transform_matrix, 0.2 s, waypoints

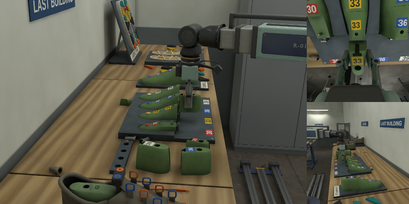R 535 -197 80, 0 0 -100, -1 -100 0, 41. Camera 547 1041 517, 8 -94 -34, -100 -9 2
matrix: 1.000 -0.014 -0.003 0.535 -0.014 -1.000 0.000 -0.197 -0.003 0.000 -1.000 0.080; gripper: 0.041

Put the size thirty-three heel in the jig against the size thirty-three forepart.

matrix: 1.000 -0.014 -0.003 0.541 -0.014 -1.000 0.000 -0.197 -0.003 0.000 -1.000 0.074; gripper: 0.032
